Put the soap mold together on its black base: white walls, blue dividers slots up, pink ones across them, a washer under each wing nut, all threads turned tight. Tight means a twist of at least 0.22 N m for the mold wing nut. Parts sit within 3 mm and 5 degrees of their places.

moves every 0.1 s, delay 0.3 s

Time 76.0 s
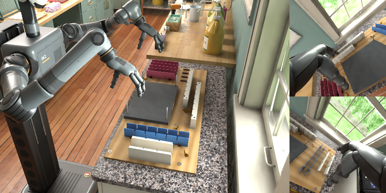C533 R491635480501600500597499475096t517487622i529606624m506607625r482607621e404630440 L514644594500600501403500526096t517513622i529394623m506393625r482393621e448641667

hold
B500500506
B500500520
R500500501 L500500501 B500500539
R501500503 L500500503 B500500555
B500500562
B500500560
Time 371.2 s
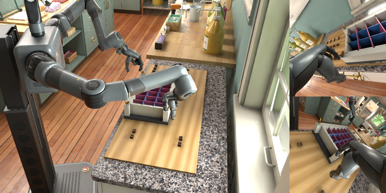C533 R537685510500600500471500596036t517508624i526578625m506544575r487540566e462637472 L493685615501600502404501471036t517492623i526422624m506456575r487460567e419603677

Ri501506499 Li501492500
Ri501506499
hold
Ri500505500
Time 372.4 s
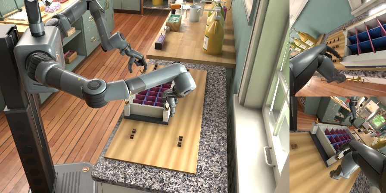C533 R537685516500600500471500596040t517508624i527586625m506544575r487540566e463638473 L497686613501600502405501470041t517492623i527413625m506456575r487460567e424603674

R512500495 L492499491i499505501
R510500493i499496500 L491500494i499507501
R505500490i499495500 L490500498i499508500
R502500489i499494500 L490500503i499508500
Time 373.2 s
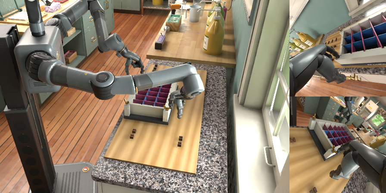C533 R545686512500600500471500596040t517508624i527587625m506544575r487540566e468636485 L492686608501600502405502470040t517492623i527415625m506456575r487460567e426602672

R487500497i500497499 L501500514i500501499
R486500501 L504500513
R486500504i500501500 L507500510i500497500
R488501506i500503500 L509501507i500495500
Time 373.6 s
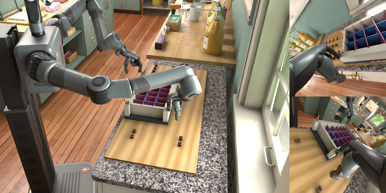C533 R542685509500600500472500596037t517508624i527581625m506544575r487540566e466637479 L491686612501600501404502471037t517492623i527420625m506456575r487460567e421603676

R492501509i500505501 L511501504i501494500
R495501511i500506500 L511501501i501493500
R499501511i501506500e501497501 L510500496i501492500e509496492
R503500510i501506500 L509500492
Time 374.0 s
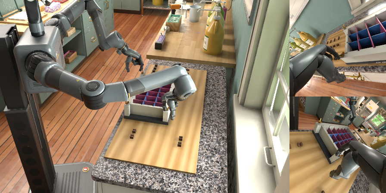C533 R536685510500600500471500596036t517509624i526579624m506544575r487540566e462638472 L493685615501600502404502471036t517492623i526421625m506456575r487460567e420603677

R508500508 L507500489i501493500
R511501507i500505500 L505500486
R512500504 L502500485
R513500501 L498500485
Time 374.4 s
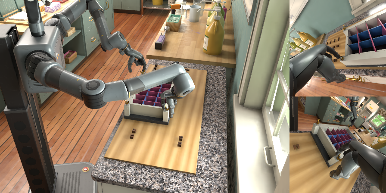C533 R536685515500600500471500596038t517509624i527583625m506544575r487540566e462638472 L497686614501600502405501470039t517492623i527417625m506456575r487460567e423603675

R513500498 L495500487i500502501
R512500495i500498500 L493500490i500504501
R510500493 L491500494i499506501
R507500491i499495501 L490500498i499507500
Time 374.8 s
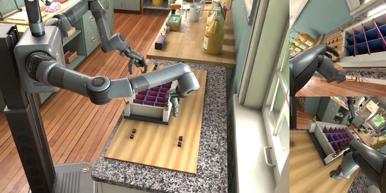C533 R541686516500600500471499596041t517508624i527589625m506544575r487540566e465638478 L497686609501600502405501470042t517492623i528410624m506456575r487460567e426603672

R503500490i499494501 L490500502i499508500
R499500489i499493500 L491500505i499508500
R495500490i499492500 L492500508i499507500
R491500491 L495499511i499506500
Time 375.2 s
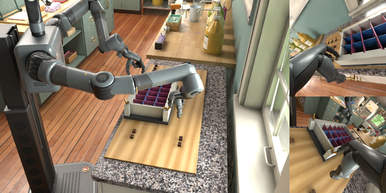C533 R545686514500600501471499596042t517508624i527589625m506544575r487540566e468636485 L494686607501600502405502470042t517492623i527412625m506456575r487460567e427603672

R489500494i499494500 L498499513
R487500496 L501500514e491499505
R486500500 L503500513e493498503
R486500503 L506500512i500498500
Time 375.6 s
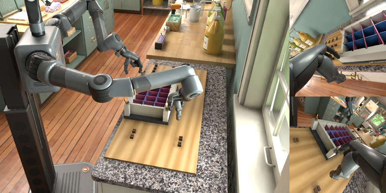C533 R543686510500600500471500596038t517508624i527583625m506544575r487540566e467637481 L491686611501600501404502471038t517492623i527419625m506456575r487460567e423603675

R488501506i500502500 L509500508i500496500
R490501509i500504500 L511500505i500495500
R494501510i500505500 L511500501i501494500
R498501511i501506500 L511500497i501493500
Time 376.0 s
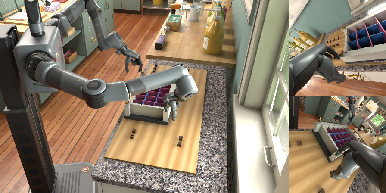C533 R538686510500600500471500596036t517508624i526578625m506544575r487540566e463638473 L492686615501600501404501471036t517492623i526422625m506456575r487460567e420603677

R503500510i501507500 L509500493i501492500
R507500509 L508500490i501492499
Ri500506500 Li501492499
R501501500 L503501499
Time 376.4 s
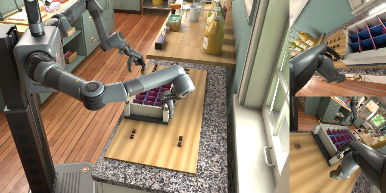C533 R535686514500600500471500596037t517509624i527581625m506544575r487540566e461639471 L496686615501600502405501470037t517492623i527420625m506456575r487460567e421603676

R498500497 L501500502i500495500
Li500498500
Ri500499500 Li500503501
Ri500497500 Li499505501
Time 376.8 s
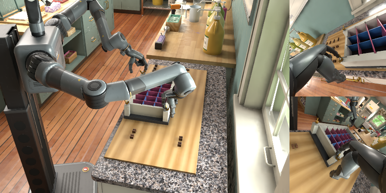C533 R537686515500600500471500596040t517508624i527586625m506544575r487540566e462639473 L498686614501600502405501470041t517492623i527412624m506456575r487460567e424603674

hold
L500500499
R500500499 L501500496
L501500494
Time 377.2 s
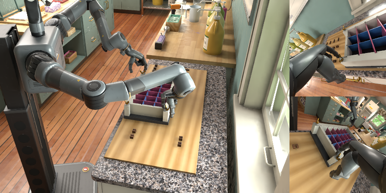C533 R536686515500600500471500596039t517508624i527585625m506544575r487540566e462639472 L498686614501600501405501470040t517492623i527415625m506456575r487460567e423603674

L501499493
L500499492
L499499492
L498499491
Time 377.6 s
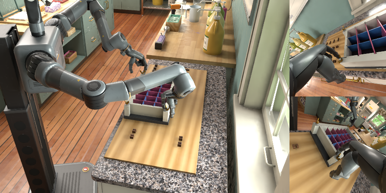C533 R536686515500600500471500596039t517508624i527584625m506544575r487540566e462639472 L498686613501600502405502470040t517492623i527416625m506456575r487460567e424603674

L497499491i500501499
L496500491i500503499
L495500491
L501499500500500500500i499506500
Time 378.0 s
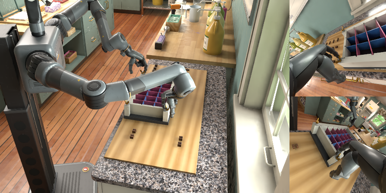C533 R537686515500600500471500596039t517508624i527584625m506544575r487540566e462639472 L498686611501600502405502469041t517492623i527413625m506456575r487460567e426603673

Li499508500
L501499500500501500500i499507500
L499500499
R500500501 L498500500
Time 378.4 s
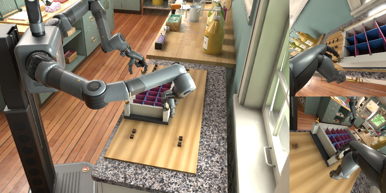C533 R537686515500600500471500596039t517508624i527584625m506544575r487540566e462639472 L498686611501600502405501468040t517492623i527415624m506456575r487460567e427603672

hold
L499498499i499505501
L499493499
R499499500 L499489499499501500500
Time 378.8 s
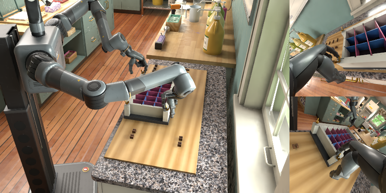C533 R537686515500600500471500596039t517508624i527584625m506544575r487540566e462639472 L498686611501600502405501469040t517492623i527416624m506456575r487460567e426603672

L499489499
L499491498
L499495499
L500498500i500498500
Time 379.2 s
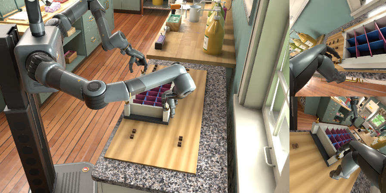C533 R537686515500600500471500596039t517508624i527584625m506544575r487540566e462639472 L498683611501600501405501470039t517492623i527417625m506456575r487460567e425602673

Li500496499
R500500499 L501500500
Li500498500
R501499501
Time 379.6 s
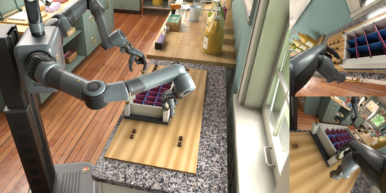C533 R537686515500600500471500596039t517508624i527584625m506544575r487540566e462639472 L498681610501600501405501470038t517492623i527419625m506456575r487460567e424602673

R503499504
R505500504
R506500503
R507500502 L500500500
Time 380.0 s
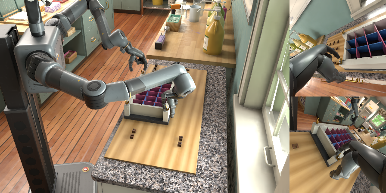C533 R537686515500600500471500596039t517508624i527584625m506544575r487540566e462639473 L498681610501600501405501470039t517492623i527416625m506456575r487460567e424602673

R508500502 L500500500
R508500501
R500500500500500500500
R499500501i500498500
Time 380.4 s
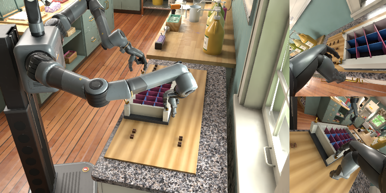C533 R539686516500600500471500596039t517508624i527585625m506544575r487540566e464639476 L498681610501600501405501470039t517492623i527416625m506456575r487460567e424602673

hold
Ri500498500
hold
Ri500498500
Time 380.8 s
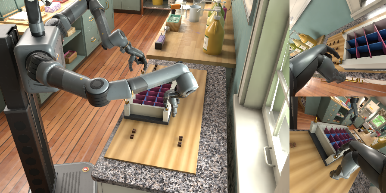C533 R539686516500600500470500595039t517508624i527585625m506544575r487540566e464639476 L498681610501600501405501470039t517492623i527416625m506456575r487460567e424602673

R501499501500501499500
R501495501
R500490501
R500488501i500498500
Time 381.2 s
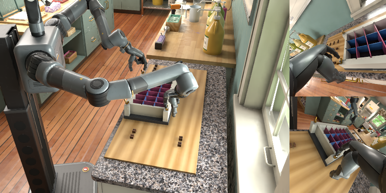C533 R539686516500600500470500595039t517508624i527584625m506544575r487540566e464639477 L498681610501600501405501470039t517492623i527416625m506456575r487460567e424602673

R501490500
Ri500499500
R500498500i500501500
hold
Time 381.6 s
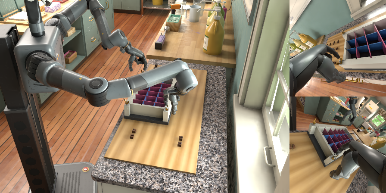C533 R539682516501600500471500596038t517508624i527583625m506544575r487540566e464638476 L498681610501600501405501470039t517492623i527416625m506456575r487460567e424602673

hold
hold
R497500505500497500500t500503500i499495500 L505500502t500495500i500504500
R495500509500495500500t500509500i499489500 L510500504500501500500t500489500i499510500
R495501510500495500500t500510500i499488500 L511502505500502500500t500489500i499511500
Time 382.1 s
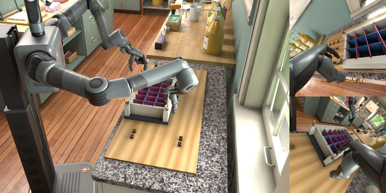C533 R539681516500600500471500596038t517509624i527584625m506544575r487540566e464637476 L498681610501600501405501470039t517492623i527416625m506456575r487460567e424602673

R495503509500495500500t500509500i499488500 L510503505t500490500i499512500
R495505509500495500500t500508500i499488500 L509505504500501500500t500492500i499513500
R495506508500495500500t500508500i499490500 L509506504t500492500i499511500
R497507505t500510500 L505507503500501500500t500491500
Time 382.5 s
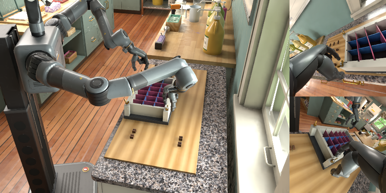C533 R537681520501600500465500594025t517517624i526573625m506544575r487540566e464638476 L502682612501600501404501472024t517482624i526426625m506456575r487460567e425602673

R499507501t500502500 L502507501t500498499i499506498
R499505500t501508498i499490497m500500498r500500499 L500505500t501488497i499515495m500500498r500500498
R500503500t500502500i500499500m500500499r500500501 L499503499t500498500i500499500m500500501r500500501
R500501500t500504500r500500501 Lt500499501i501496502m500500501r500500501
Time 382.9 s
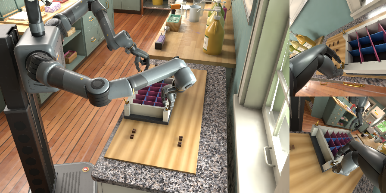C533 R536684522501600500460500592009t517527624i525562625m506544575r487540566e465639477 L504684613501600501404501473009t517472624i525438625m506456575r487460567e426604673

Rt499499500i500503501m500500501 Lt500503501i500498501r500500501
Rt500509498i499492497m500500499r500500498 Lt501491497i499510496m500500498r500500498
Rt500502500i500501500m500500501r500500499 Lt500499500i500499500m500501500r500500499
Li500496501r500500501
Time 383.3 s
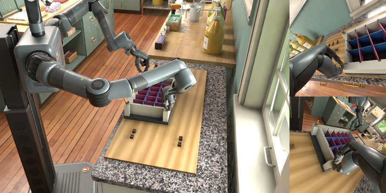C533 R536685522501600500460500592005t517530624i525559625m506544574r487540567e465640477 L504686613501600501404501473004t517469623i525440625m506456575r487460567e427605673

Rm500500501r500500501 Li500494502m500500501r500500501
Li500497501
Li500499500
hold
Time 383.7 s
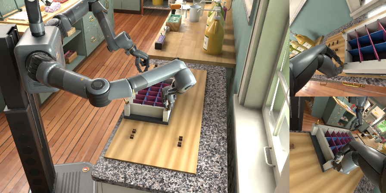C533 R536685522501600500460500592002t517533623i525559625m506544575r487540566e465640477 L504686613501600501404501473002t517467623i525440625m506457575r487460567e427605673

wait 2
L500500500500502500500
L500500500500513500500
L501500501500526500500
L501500501500532500500
L501499501500533500500
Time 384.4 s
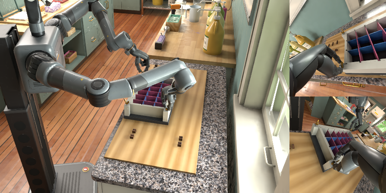C533 R536685522501600500460500592003t517532623i525560625m506544575r487540567e465640477 L505686613501600501403501476004t517468623i525439625m506456575r487460567e427605673

L501499500500533501500
L501499500501533500500i500502500
L501500499500534500500t498499500
L501500500500534500500
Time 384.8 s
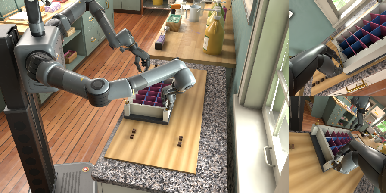C533 R536685522501600500460500592003t517532623i525560625m506544575r487540567e465640477 L505686613500600501402500522005t518469624i525437625m506456575r487460567e421605677

L501500500501533500500t497498500i500503499
L501500500501533500500
L501501500500534501500t496497499i500504498
L501501500500534501500t495496499
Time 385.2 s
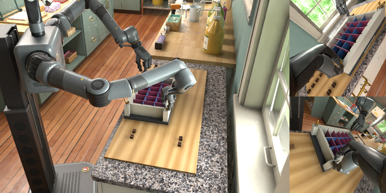C533 R536685522501600500460500592003t517532623i525560625m506544575r487540567e465640477 L505686613501600501424500565006t519470624i525437626m506456575r487460567e420602676

L500500500500534501500t494496499i499505499
L500500500500533501500
L500500499500526500500t496495498
L500501500501518500500t498492497i499508497m500500497r500500497
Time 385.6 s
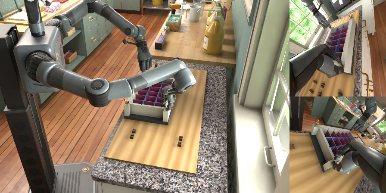C533 R536685522501600500460500592003t517532623i525560625m506544575r487540567e465640477 L506686612501600501463499593007t520470624i525437625m506456575r487460567e425608676

L499501500501513501500t497493498i500506498
L499501500501512501500t495495499i499505498m500500497r500500497
L500500500500497500500m500500497r500500497
Lt495494499m500500497r500499498
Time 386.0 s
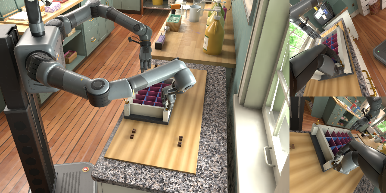C533 R536685522501600500460500592003t517532623i525560625m506544575r487540567e465640477 L506685612502600501495499600006t522469624i525436625m506456573r487460565e430615674

hold
L500500500
hold
R500500499500506500500 Lt497492498i499508498m500500499r500500499
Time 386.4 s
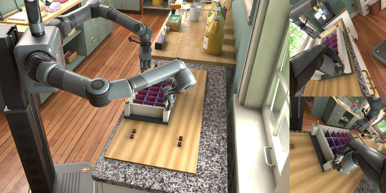C533 R536685522501600500460500592003t517532623i525560625m506544575r487540567e465640477 L506685612502600501493499600006t521469624i525436625m506456570r487459562e430615673

R500500499500519500500 Lm500500498r500499498
R500500499500529500500 Lt497493498m500500497r500500497
R500500498500533500500 Lt497494498r500499498
R500500498500533500500 Li499507498
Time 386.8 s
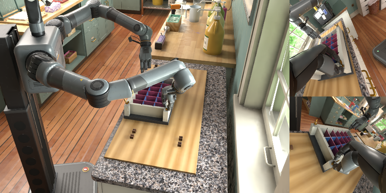C533 R536685522500600500466500594003t517532623i525560625m506544575r487540567e464640476 L506685612501600501493499600006t521469624i525436625m506456569r487459561e430615674

R500500499500533500500 Lt497494498i499506498
R500500499500533500500 Lm500500501
R499500498500534499500 Lt497493498i499507498
R499500498500534499500t503500500 Lt498491497i499510497m500499499
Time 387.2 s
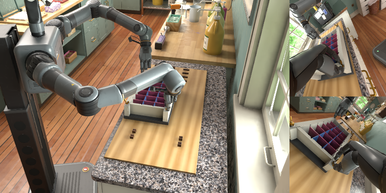C533 R536685522500600500514500599003t515532623i525561625m506544575r487540567e456640464 L506685612501600501493499600006t521469624i525437625m506456566r487458559e430615674

R499500498501533500500 Lt498489497i499511497m500499498r500500499
R499500499500533500500 Lr500500498
R499500499500533500500t504499501 Lt498488497i499512496m500500498
R499500499500533500500i500498500 Lt498489497i499511496
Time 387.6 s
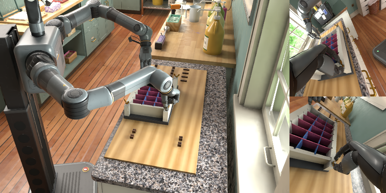C533 R536685521500600500559500581004t515532623i525562625m506544575r487540567e448638455 L506686612501600501493499600006t521469624i525437625m506455566r487458559e430615673

R499500499500534500500t506500501 Lt497490497i499510497r500499499
R499500499500534500500 Lt497491497i499509497
R498501499500534500500t507500500i500498499
R499500500499530500500
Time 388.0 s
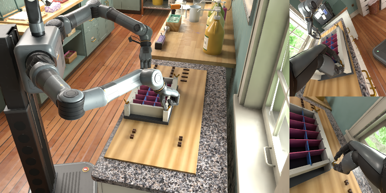C533 R536685521500600500590500545004t514532624i525562625m506544575r487540567e444636452 L506686612501600501493499600005t522468624i525438625m506455564r487458557e430615673

R499500500499522500500t508500500i500497499
R499500500500516500500 Lt498489497i499510497
R500500499500513500500t510500500 Lt498488497i499511496
R499500500500499500500 L499500500500500500500
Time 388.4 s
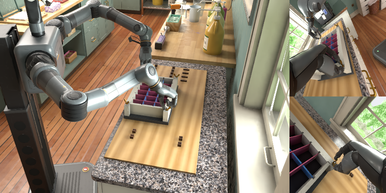C533 R535685521500600501600500502004t514532623i525562625m506544575r487540567e446639454 L506686612501600501493499600006t522469624i525438625m506455564r486457556e430615673

Rt511500500i500497499
hold
Rt510501500
hold
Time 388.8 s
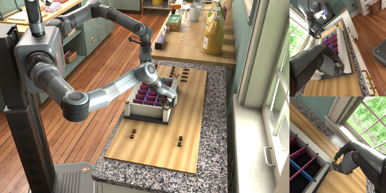C533 R535685520501600502600499496004t515531623i525561625m506544575r487540567e447640455 L506686612501600501493499600005t522468624i525438625m506455564r486457556e430615674

R499499501500500500500t510498500i500499499 L500499500500500500500t498490497i499509497
R500499501500485500500t510497500i500500499 L500500501500485500500t499496499i499504499
R500500501500467500500 L500500502500466499500t500501500i500499500
R500499502500460500500t509497501i500501500 L499500502500459499500e477476509
R500499503500461499500t506498501i500501500 L498499501499461499500t500502500
